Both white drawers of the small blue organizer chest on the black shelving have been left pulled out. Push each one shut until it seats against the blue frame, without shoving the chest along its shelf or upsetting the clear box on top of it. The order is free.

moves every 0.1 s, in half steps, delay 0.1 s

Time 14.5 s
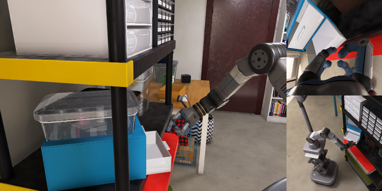C518 R525604449416553489553584507006t500500623i519500591m500520591r481500591e591526409

R464530489
R464510489501500503500
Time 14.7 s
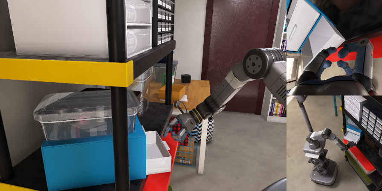C518 R521608448416553489552585506006t500500623i519500591m500520591r481500591e588529410

R466500490
R461498490501500503500
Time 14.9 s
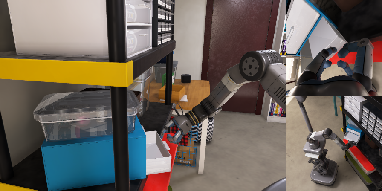C518 R517608447415552489552585507004t500502622i519500591m500520591r481500591e586530409

R449498487500500504500
R437498487500500504500t500497502
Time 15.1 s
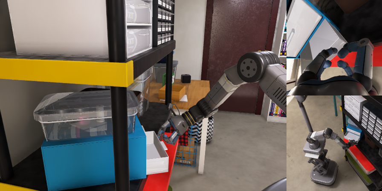C518 R511608446415551489550586507003t500503621i519500591m500520591r481500591e583531409

R436500486500500504500t500496503
R441498485500500504500t500495503
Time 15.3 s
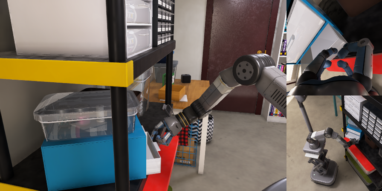C518 R504608445414549489549587507003t500503622i519500591m500520591r481500591e579534408

R455498489t500495503
R468496492501500503500t500495503
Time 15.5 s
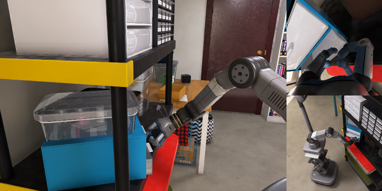C518 R500608444413549488548587506004t500502622i519500591m500520591r481500591e578534408

R480496494t500494503
R486498496
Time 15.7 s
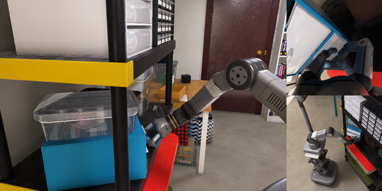C518 R497608443413548488548588507004t500502622i519500591m500520591r481500591e576536407

Rt500494503
R498496499t500494503
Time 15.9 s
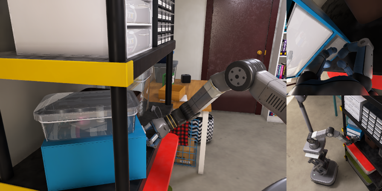C518 R495608443413548488548588506005t500501623i519500591m500520591r481500591e575536407

R501496498
R501496498499500502500t500494503
hold
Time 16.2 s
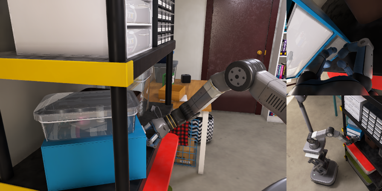C518 R495608443413548489548588506005t500501623i519500591m500520591r481500591e575536407

hold
R512496500t500493503
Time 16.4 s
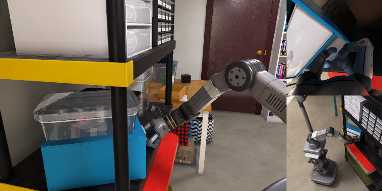C518 R495608443413548488547588506005t500501623i519500591m500520591r481500591e575536407

R524494503501500498500
R543492506
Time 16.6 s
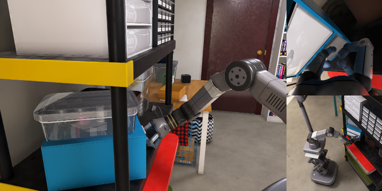C518 R497608443413548488548588506011t500496625i519500591m500520591r481500591e576535407

R564486511500500496500t500503499
R580478515500500496500t500505498
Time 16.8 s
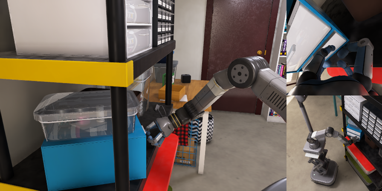C518 R502607444413549489548587506012t500494625i519500591m500520591r481500591e577534407

R588470515500500496500t500505498
R589462516501500494500
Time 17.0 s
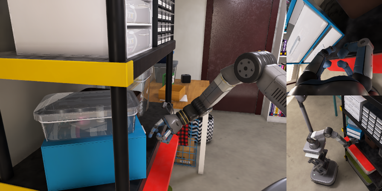C518 R511605446414550489550586506008t500498624i519500591m500520591r481500591e582531408

R586458516501500494500
R576460514500500496500
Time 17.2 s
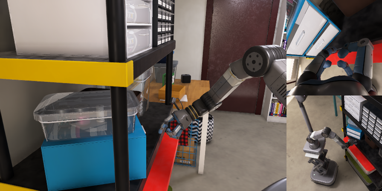C518 R520601448415552490552585507006t500500623i519500591m500520591r481500591e588526407

R564466511500500496500
R545476507
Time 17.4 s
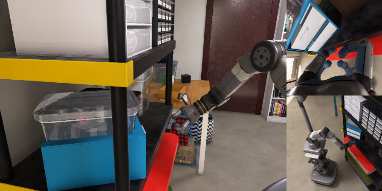C518 R530596450417554490554584507006t500500623i519500591m500520591r481500591e594521405

R528484504499498497500
R513492501
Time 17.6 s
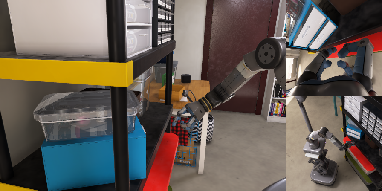C518 R533595450417555489555584507006t500500623i519500591m500520591r481500591e596520405

R504496500500500500500
hold
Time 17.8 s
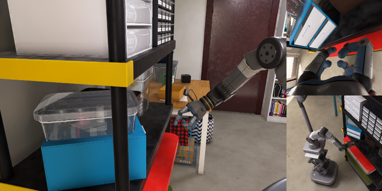C518 R533594450417555489555583507006t500500623i519500591m500520591r481500591e596520405

hold
Ri500500501r500500501
Rt500489504i503500510m500503510r497500510
Rt500466507i517500526m500517526r483500526
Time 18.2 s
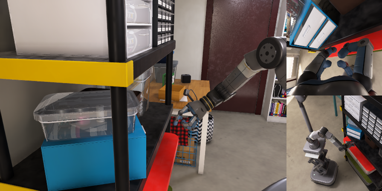C518 R533594450417555489555583507006t500500623i519500591m500520591r481500591e596520405

Rt500445505i539500532m500539532r461500532
Rt500442497i548500522m500547522r452500522
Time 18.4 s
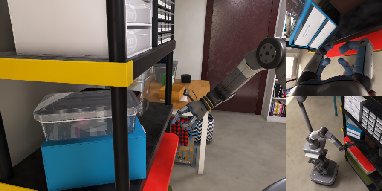C518 R533594450417555489555583507051t500470631i534500615m500534615r466500615e596520405

Rt500459493i536500508m500535508r464500508
Rt500477493i521500499m500521499r479500499
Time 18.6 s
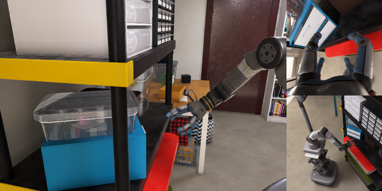C518 R533594450417555489555583507104t500442628i559500625m500559625r441500625e596520405

hold
hold
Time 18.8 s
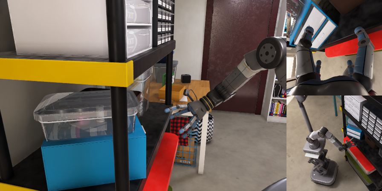C518 R533594450417555489555583507126t500429624i570500624m500570624r430500624e596520405

hold
hold
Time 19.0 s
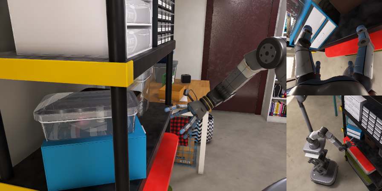C518 R533594450417555489555583507126t500427623i573500623m500573623r427500623e596520405

hold
hold
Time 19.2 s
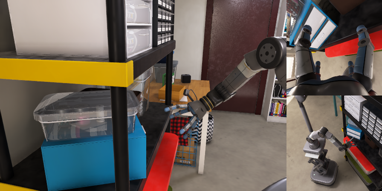C518 R533594450417555489555583507126t500427623i573500623m500573623r427500623e596520405

hold
hold
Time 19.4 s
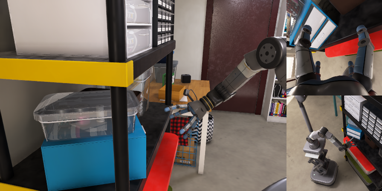C518 R533594450417555489555583507126t500427623i573500623m500573623r427500623e596520405

hold
hold
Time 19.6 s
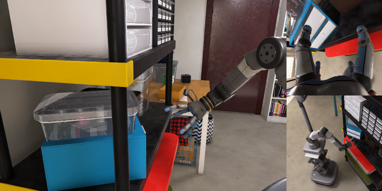C518 R533594450417555489555583507126t500427623i573500623m500573623r427500623e596520405

hold
hold
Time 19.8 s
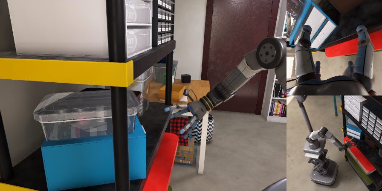C518 R533594450417555489555583507126t500427623i573500623m500573623r427500623e596520405

done
